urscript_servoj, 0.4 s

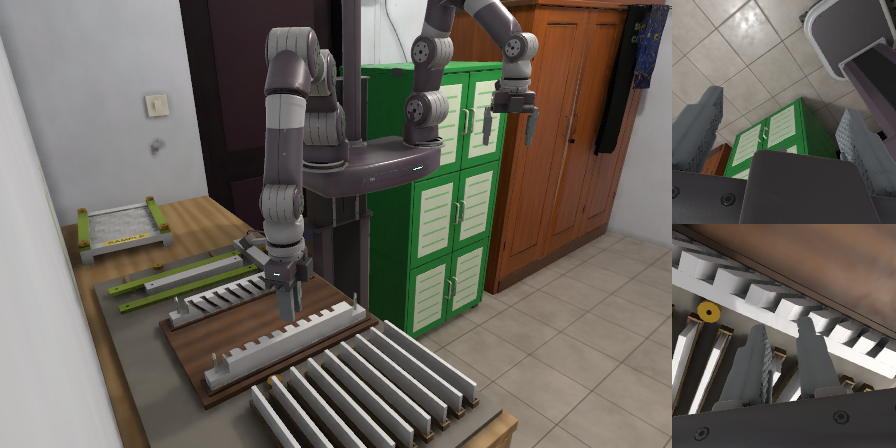R joints 45 37 26 94 0 23 -82, 339 -465 119, 0 0 -100, -60 80 0, 24. L joints 5 3 -3 132 0 49 -50, 327 209 354, 0 0 -100, -71 -70 0, 94. Torso joints 848. Base. Camera 948 -782 592, -75 53 -39, 58 81 -2
servoj([0.7816, 0.6476, 0.4560, 1.6339, 0.0015, 0.4042, -1.4312]) # right
rq_move(191) # right
servoj([0.0830, 0.0462, -0.0567, 2.2981, 0.0038, 0.8545, -0.8757]) # left
rq_move(0) # left
set_torso([0.848])
set_base([0.000, 0.000, 0.0000])

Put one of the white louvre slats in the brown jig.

servoj([0.7812, 0.6436, 0.4558, 1.6347, -0.0007, 0.4100, -1.6185]) # right
set_base([0.000, 0.000, -0.0001])
